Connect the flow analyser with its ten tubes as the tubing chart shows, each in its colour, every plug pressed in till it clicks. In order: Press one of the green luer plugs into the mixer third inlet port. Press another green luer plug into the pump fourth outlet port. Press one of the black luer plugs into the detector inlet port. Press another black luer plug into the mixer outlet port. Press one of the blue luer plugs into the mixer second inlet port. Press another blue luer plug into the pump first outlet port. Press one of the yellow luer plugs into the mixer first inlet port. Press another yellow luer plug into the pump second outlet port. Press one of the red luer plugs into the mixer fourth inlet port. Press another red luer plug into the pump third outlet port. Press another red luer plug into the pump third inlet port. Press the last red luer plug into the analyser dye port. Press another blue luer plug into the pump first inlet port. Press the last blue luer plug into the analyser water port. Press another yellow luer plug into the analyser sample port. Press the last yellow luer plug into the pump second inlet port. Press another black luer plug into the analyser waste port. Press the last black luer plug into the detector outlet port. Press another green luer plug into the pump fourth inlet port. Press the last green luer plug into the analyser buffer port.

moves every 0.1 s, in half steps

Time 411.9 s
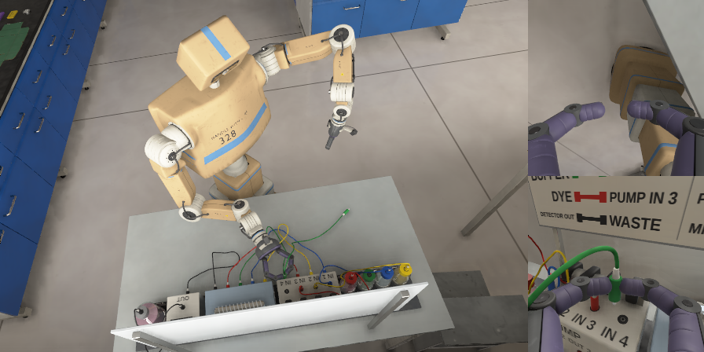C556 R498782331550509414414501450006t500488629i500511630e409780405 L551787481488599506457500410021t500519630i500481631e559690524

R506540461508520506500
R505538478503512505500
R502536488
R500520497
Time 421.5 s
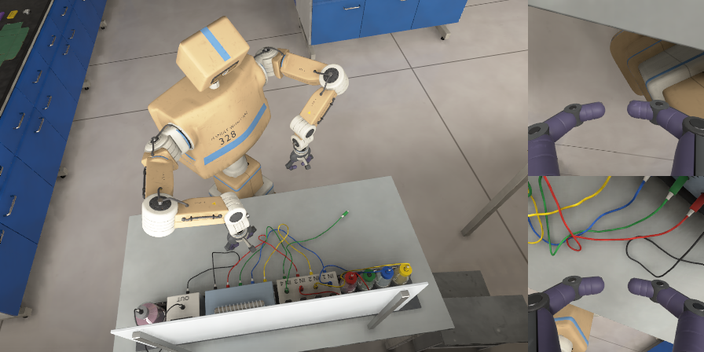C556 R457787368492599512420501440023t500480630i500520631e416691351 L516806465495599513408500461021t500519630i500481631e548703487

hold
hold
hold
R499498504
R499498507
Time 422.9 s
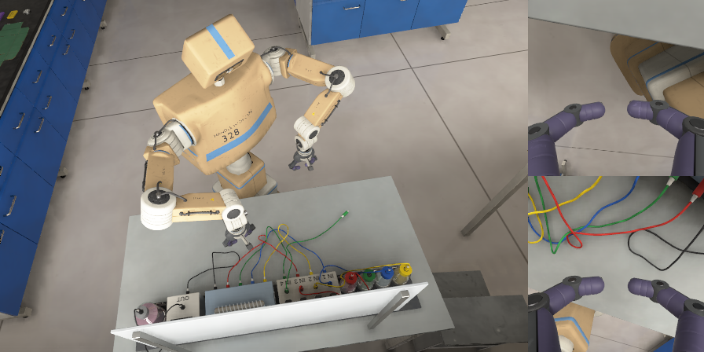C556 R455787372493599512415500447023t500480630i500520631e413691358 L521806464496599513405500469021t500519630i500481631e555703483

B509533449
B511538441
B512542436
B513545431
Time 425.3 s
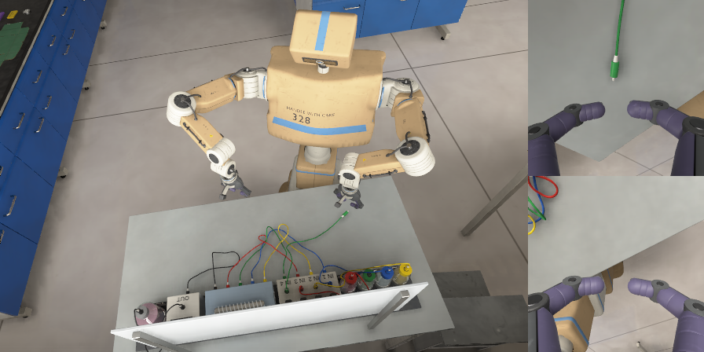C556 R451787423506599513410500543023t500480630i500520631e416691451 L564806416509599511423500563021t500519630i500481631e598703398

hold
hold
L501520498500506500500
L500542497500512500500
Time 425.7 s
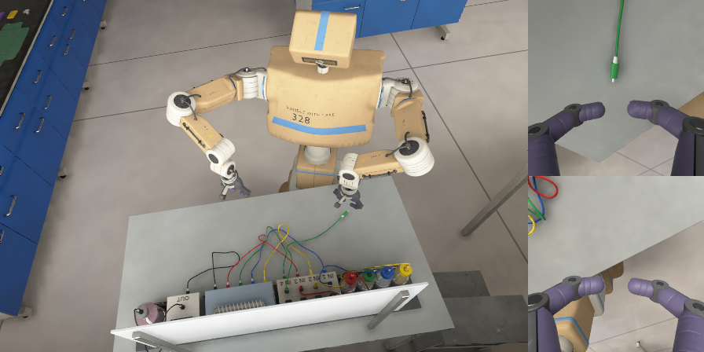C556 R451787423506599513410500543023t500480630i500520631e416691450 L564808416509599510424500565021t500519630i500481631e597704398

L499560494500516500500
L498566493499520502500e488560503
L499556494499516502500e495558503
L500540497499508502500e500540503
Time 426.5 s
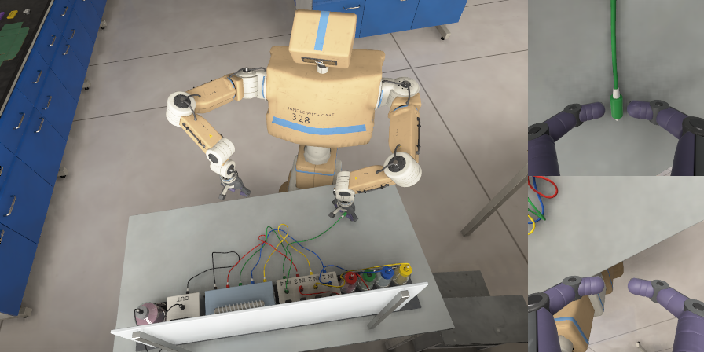C556 R451787423507599513410500543023t500480630i500520631e416691450 L563828414511599509433500574021t500519630i500481631e594722399

L502512501
L502502501
hold
L503498502
Lt500494500i500505500
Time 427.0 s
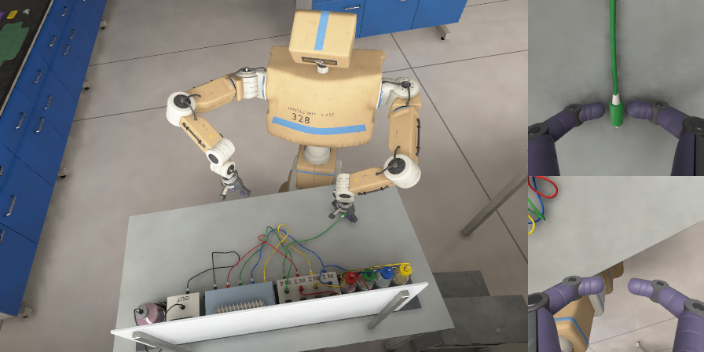C556 R451787423506599513410500543023t500480630i500520631e416691450 L563830414510599509433500574021t500519630i500481631e595724400

hold
Li500505500
Lt500497500i500505500
Lt500501500i500505500
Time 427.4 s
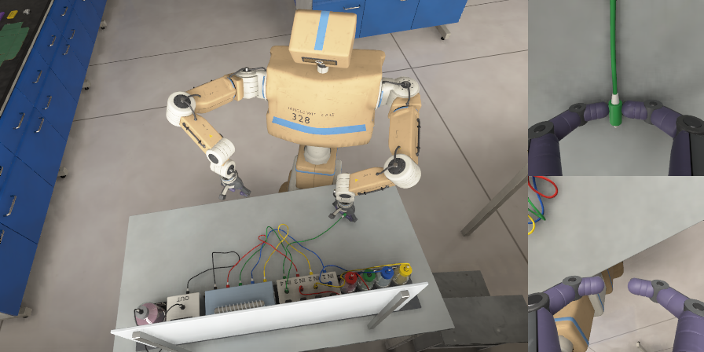C556 R451787423506599513410500543023t500480630i500520631e416691450 L563830414510599509433500574011t500514630i500486631e595724400

Lt500495496i500511494
Lt500487490i500521484
Lt500481485i500527476
Lt500482487i500526480
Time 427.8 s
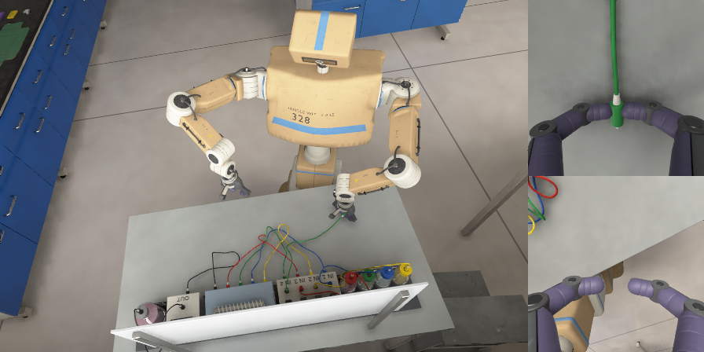C556 R451787423506599513410500543023t500480630i500520631e416691450 L563830414510599509433500574006t500513628i500490628e595724400

Lt500481488i500527481
Lt500482489
Li500527480
hold
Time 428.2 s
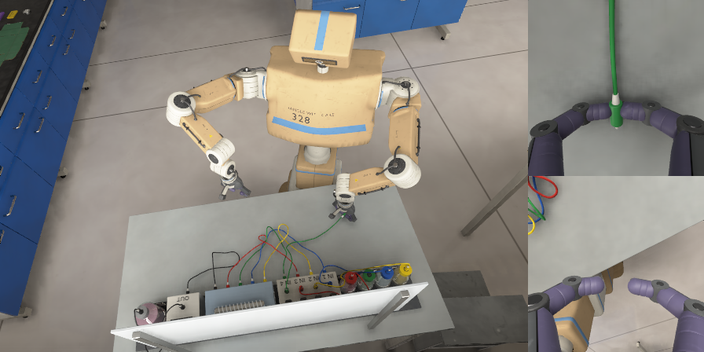C556 R451787423506599513410500543023t500480630i500520631e416691450 L563830414510599509433500574006t500512628i500489629e595724400

L502492501
L502470501
L503440500498500503500
L505410491488498516500
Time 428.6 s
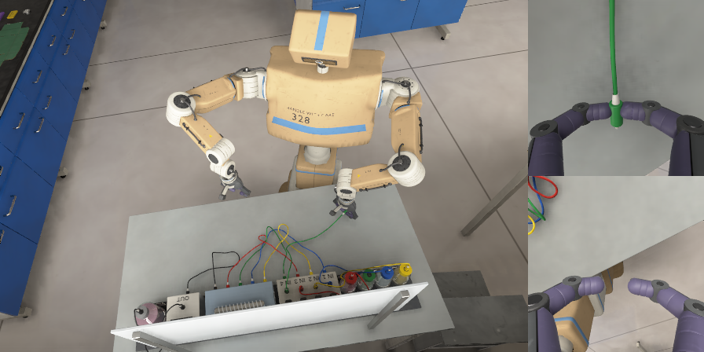C556 R451787422507599513410500543023t500480630i500520631e416691450 L562821414508599507433500574006t500512628i500489629e597720399

L507394478476494530500
L514398460462488541500
L515412443453482547500
L514430432447478547500
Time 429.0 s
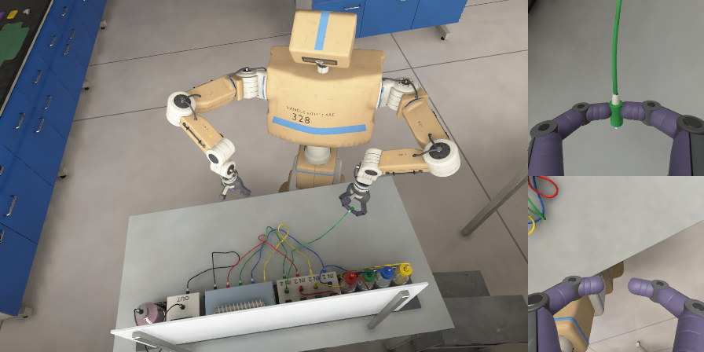C556 R451787423507599513410500543023t500480630i500520631e416691450 L564801402478595476426500567006t500512628i500489629e618707398

L512450430446474542500
L512464440453472534500
L507474452460476524500e539536516
L501480460464478520500e539552518
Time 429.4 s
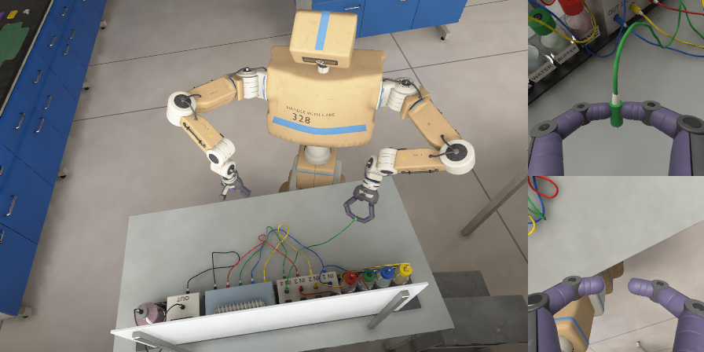C556 R451787422506599513410500543023t500480630i500520631e416691450 L565793389466575443415501552006t500512628i500489629e633712402

L494486475472482516500e528534512
L501490483481486511500e481468492
L509488482483486505500e426428471
L509484476485486503500e399430473
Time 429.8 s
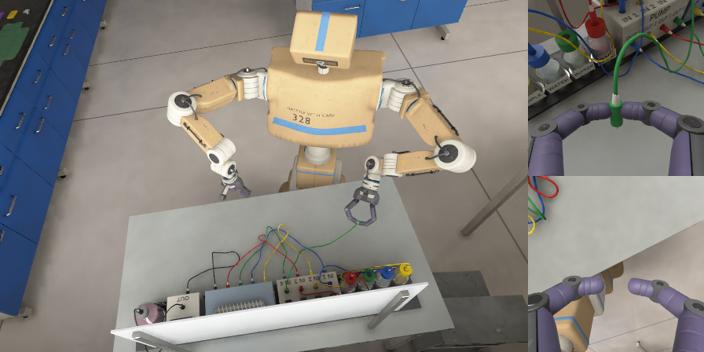C556 R452787423506599513410500543023t500480630i500520631e416692451 L567791384469564429409502542006t500512628i500489629e629709400

L503486477486488504500e428466484
L502488481486490504500e474506494
L507494485486490504500e501532498
L507494485486490504500e506536502
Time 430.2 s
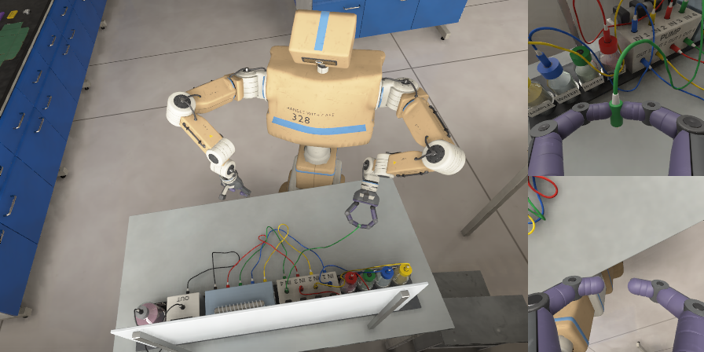C556 R451787423506599513410500543023t500480630i500520631e416692450 L567789379473555421406503534006t500512628i500489629e620707398

L504492485488490506500
L502486476482482506500e510544500
L501476447465466508500e514588508
L507474424454454509500e493600512
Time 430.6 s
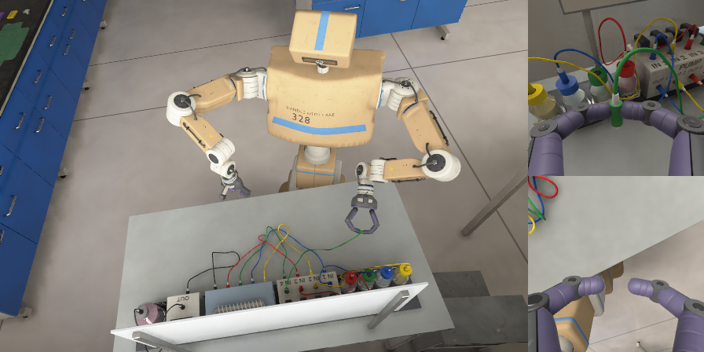C556 R451787423506599513410500543023t500480630i500520631e416691450 L568785370487538409401503515006t500512628i500489629e622719399

L509478418455454508500
L508488417463460504500
L508504417475472503500
L508514422483482502500
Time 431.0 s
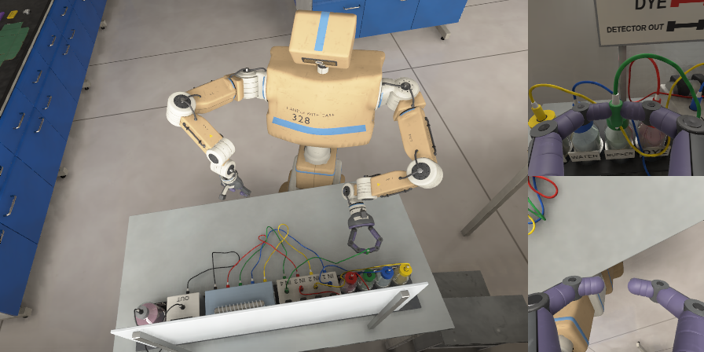C556 R451787422506599513410500543023t500480630i500520631e416692451 L570784351511516402401500488006t500512628i500489629e614730400

L507516439
L508516455
L506518467
L504518475
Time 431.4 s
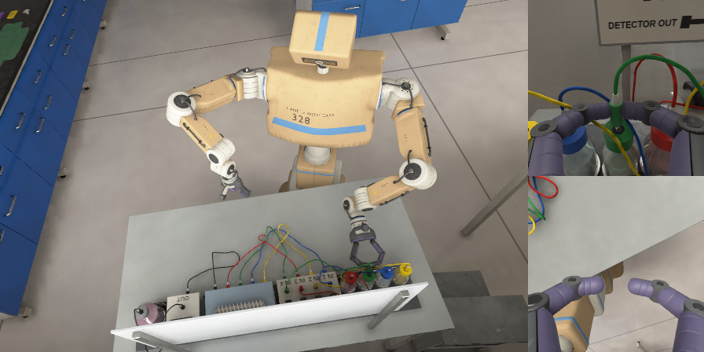C556 R451787423506599513410500543023t500480630i500520631e416692451 L572789341513513402401500487006t500512628i500489629e608730400

L505514478
L504506483t500481487i500529478
hold
L501498498
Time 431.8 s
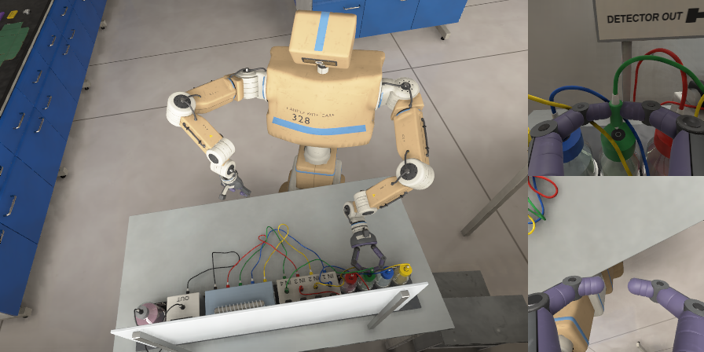C556 R451787423506599513410500543023t500480630i500520631e416692451 L572791338513514402401500487006t500511628i500489629e606730400

hold
hold
L503506500497500500500
L501514498494500501500
L500514500
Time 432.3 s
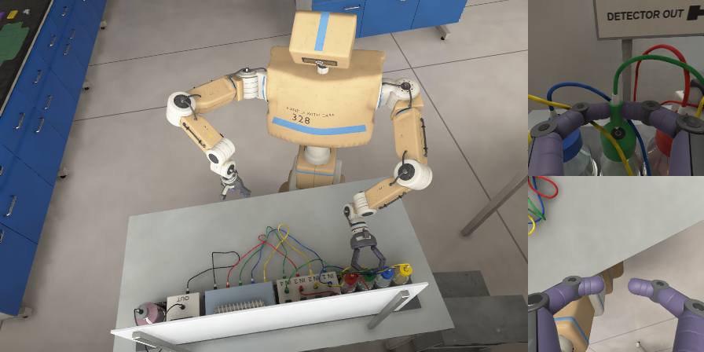C556 R451787423506599513410500543023t500480630i500520631e416692451 L572792337513512402401500487006t500511628i500489629e604731400

L502510501
L500508503
L500508503
L503512502
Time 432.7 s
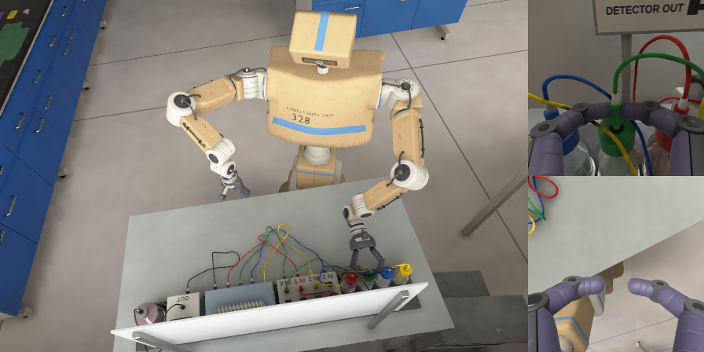C556 R451787423506599513410500543023t500480630i500520631e416692451 L572794337513511401401499487006t500511628i500489629e603733401

L503516502
L502522501
L502524501
L503518502
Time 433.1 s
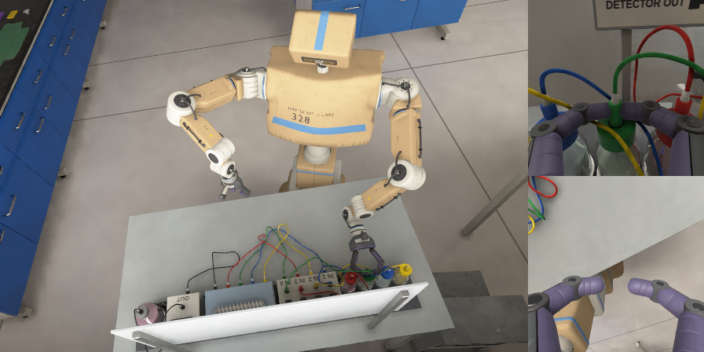C556 R451787423507599513410500543023t500480630i500520631e417692450 L572796337513511401401499487006t500511628i500489629e601734402

L503514502
L503510502
L503506502
L502504501
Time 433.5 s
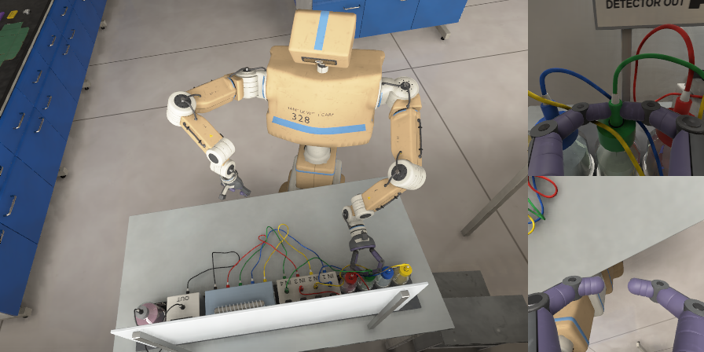C556 R451787423507599513410500543023t500480630i500520631e417692450 L572796337513511402401499487006t500511628i500489629e601734401

hold
hold
L503498502
L503492502
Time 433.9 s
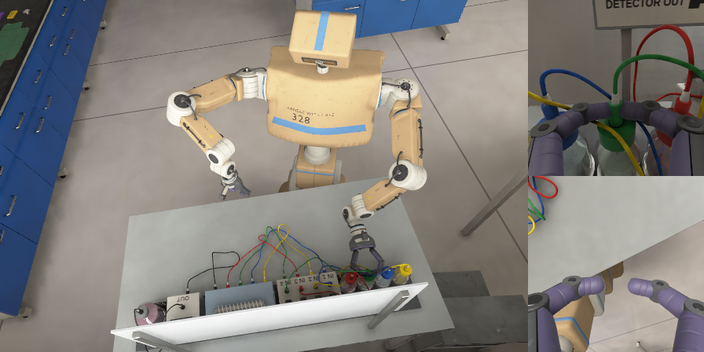C556 R451787422506599513410500543023t500480630i500520631e417692450 L572796337513512402401499487006t500511628i500489629e602734401

hold
hold
hold
L502496501t500483489i500527481
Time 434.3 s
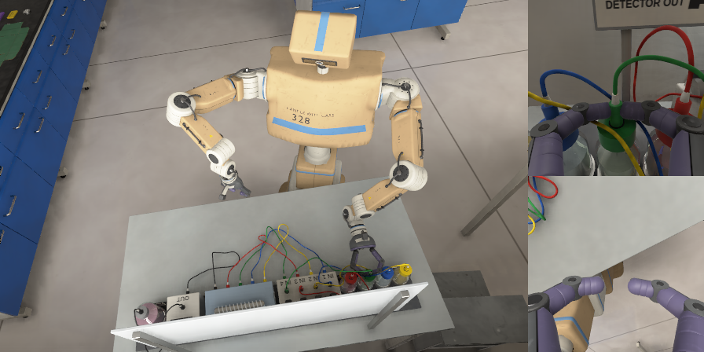C556 R451787422506599513410500543023t500480630i500520631e416692451 L572796337513512402401500487006t500511629i500489629e602734401

L502500501t500493495i500515491
Lt500504500i500499499
Lt500508502i500492501
Lt500508502i500491501
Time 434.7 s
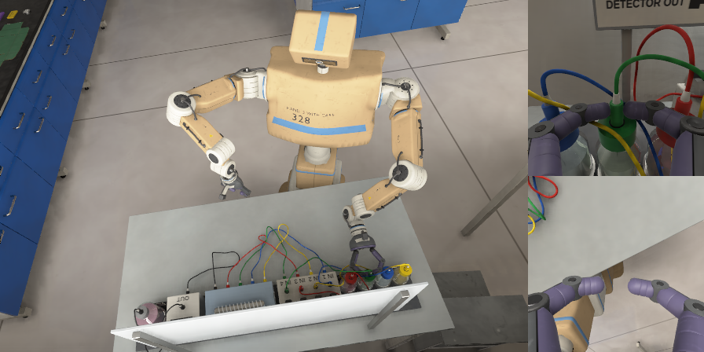C556 R451787423506599513410500543023t500480630i500520631e416692451 L572796337513511402401499487014t500517630i500486630e602734401

Lt500507501i500491501
Lt500502500i500493501
hold
hold
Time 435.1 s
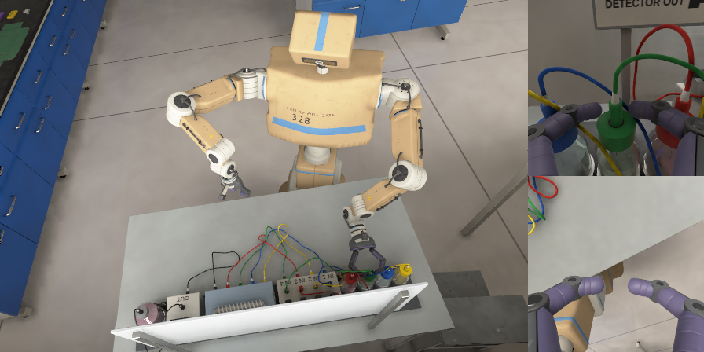C556 R451787423506599513410500543023t500480630i500520631e416692451 L572796337513512402401499487026t500520630i500478631e602734401

Lt500499500i500501500
Li500503500
hold
hold
Le488502503
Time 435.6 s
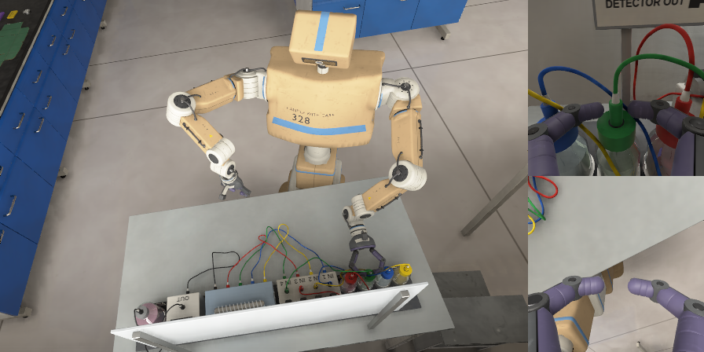C556 R451787423506599513410500543023t500480630i500520631e416692451 L572796337513512402401499487023t500520630i500480631e602734401

hold
Le478504505
L502496507
L499490527
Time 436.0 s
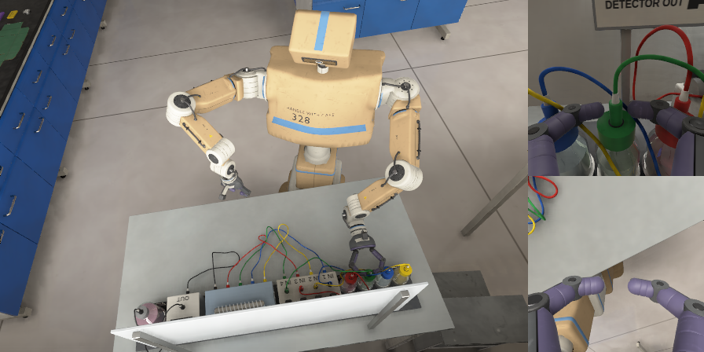C556 R451787422506599513410500543023t500480630i500520631e416691450 L572796338513511401401499487022t500520630i500481631e599734402

L498488544
L496484553
L496480556500502500500
L494478565503506500500e537518509
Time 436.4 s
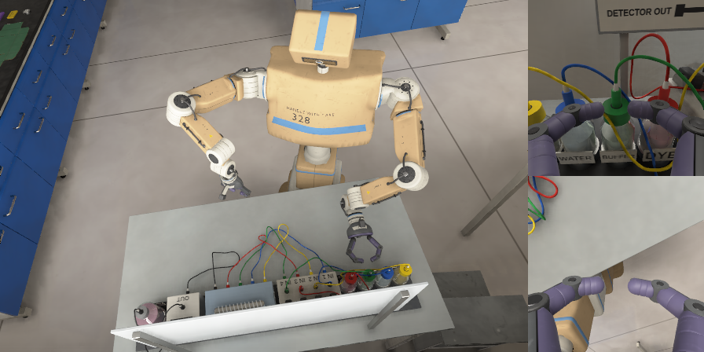C556 R451787423507599513410500543023t500480630i500520631e416691451 L570793350511513402401499488022t500520630i500481631e606737403

L495474573510516500500e550508504
L501472575527532501500
L508472573543542501500
L516474567554540497500
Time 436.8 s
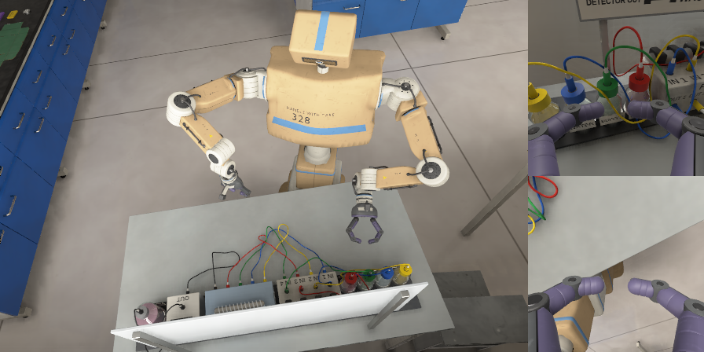C556 R451787423507599513410500543023t500480630i500520631e416692451 L570788365488537408401499513022t500520630i500481631e621732402

L522482559561532495500e577408500
L528486551566524491500e571418511
L536488544570514486500e562426519
L540492540571502485500
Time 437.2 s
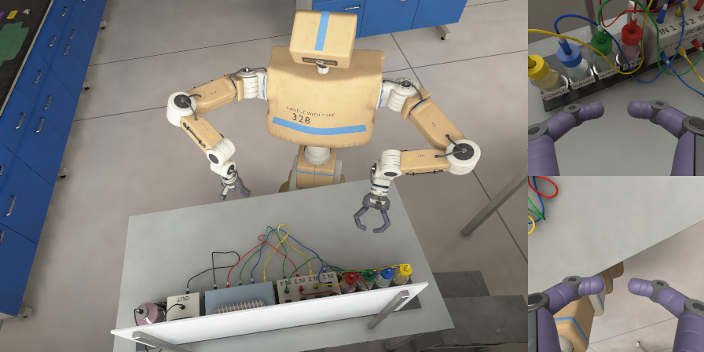C556 R451787423506599513410500543023t500480630i500520631e416692450 L576787376480575437404495526022t500520630i500481631e637715404

L538492538574494485500e516422505
L537494537574486485500e500424503
L537494537571480485500e486434499
L540496540568476485500e480448497
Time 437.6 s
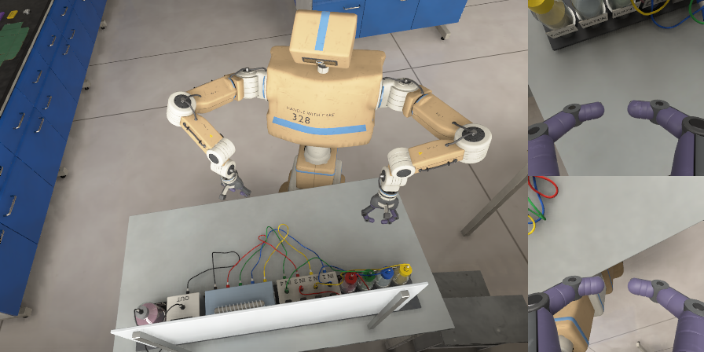C556 R451787422506599513410500543023t500480630i500520631e416692450 L585787385493598481401495513022t500520630i500481631e639700405

L541496538561474487500e478466495
L540496537552476490500e483478496
L530496529536482493500e487484497
L518496517518490497500
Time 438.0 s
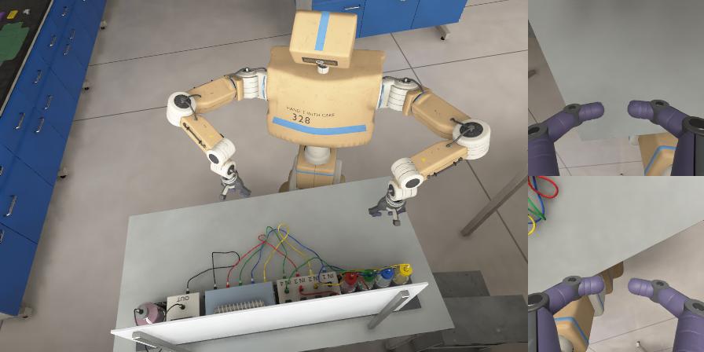C556 R451787422506599513410500543023t500480630i500520631e416692450 L592787392499599513400500496022t500520630i500481631e636695405

L505496507506496499500
hold
L500498503
hold
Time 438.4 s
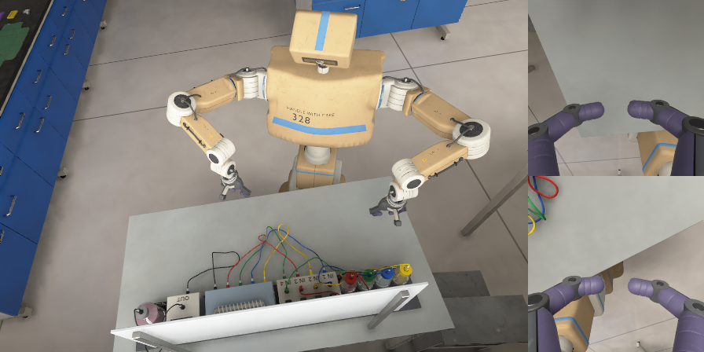C556 R451787422506599513410500543023t500480630i500520631e416691451 L592787392499599514400500496022t500520630i500481631e636695405

hold
hold
L500498503
hold
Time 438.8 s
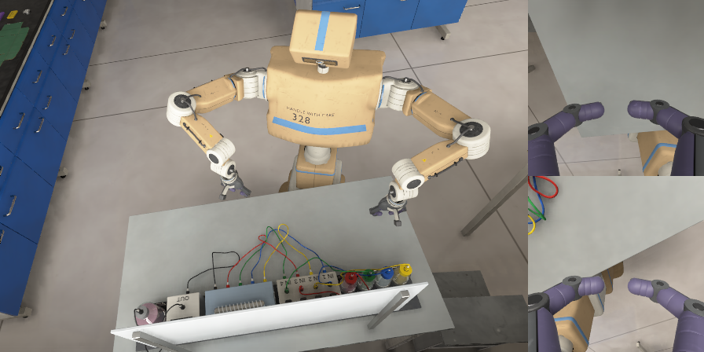C556 R451787422506599513410500543023t500480630i500520631e416692451 L592787392499599514400500496022t500520630i500481631e636695405

done
